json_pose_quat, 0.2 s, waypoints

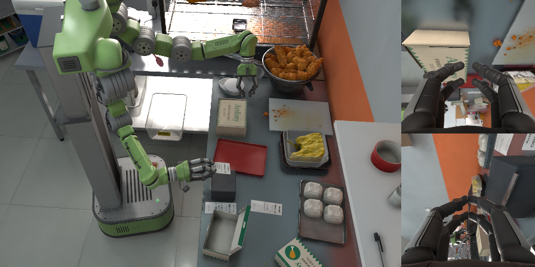R 405 -371 130, 100 4 -2, -2 0 -100, 0, tips 18 -5 147, 18 6 147, -18 7 146, -18 -5 146. L 651 28 135, -4 -46 -89, 97 -22 7, 14, tips 18 15 146, 18 -15 147, -18 -15 147, -18 15 147. Base. Camera 225 -1218 1391, 10 63 -77, 99 -16 -1
{"right": {"position": [0.405, -0.371, 0.130], "rotation": [0.504, -0.515, 0.493, -0.486], "gripper": 0.000, "thumb": [0.018, -0.005, 0.147], "index": [0.018, 0.006, 0.147], "middle": [-0.018, 0.007, 0.146], "ring": [-0.018, -0.005, 0.146]}, "left": {"position": [0.651, 0.028, 0.135], "rotation": [0.175, 0.764, 0.600, -0.161], "gripper": 0.014, "thumb": [0.018, 0.015, 0.146], "index": [0.018, -0.015, 0.147], "middle": [-0.018, -0.015, 0.147], "ring": [-0.018, 0.015, 0.147]}, "base": [0.000, 0.000, 0.000]}

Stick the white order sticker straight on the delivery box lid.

{"right": {"position": [0.451, -0.346, 0.147], "rotation": [0.534, -0.521, 0.460, -0.481], "thumb": [0.018, 0.004, 0.143], "index": [0.018, -0.006, 0.140], "middle": [-0.018, -0.004, 0.141], "ring": [-0.018, 0.007, 0.140]}, "left": {"thumb": [0.018, 0.014, 0.146], "index": [0.018, -0.015, 0.146], "ring": [-0.018, 0.015, 0.146]}}
